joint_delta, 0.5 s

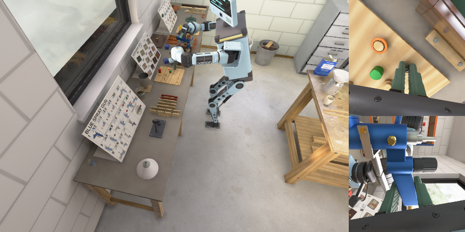R joints 72 44 -52 107 140 -37 6, 491 -47 1097, 8 99 6, -25 -3 97, 28. L joints 108 17 -107 82 88 -71 3, 524 67 832, 1 0 -100, -90 -44 -1, 8. Torso joints 439. Base. Camera 255 1608 2079, 10 -60 -79, -98 -18 1

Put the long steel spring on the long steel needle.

R502501499502501502505472 L558513521542541458484497 B500500500
